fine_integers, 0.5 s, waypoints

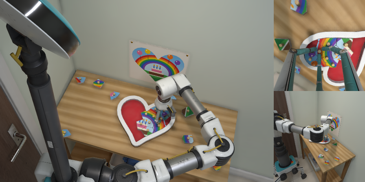R 527 -300 35, 4 -2 -100, -15 99 -2, 21, tips 0 -17 199, 14 8 199, -15 8 199. Base. Camera -310 -299 1472, 56 9 -82, 19 -98 2
52705,-30030,3503,-2312,30980,-318,2089,0,-1694,19874,1449,815,19886,-1477,835,19912,0,0,0

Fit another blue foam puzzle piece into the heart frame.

54247,-25982,5985,-2241,30972,-118,2221,0,-1709,19968,1495,883,19980,-1504,887,20006,1,-9,-1
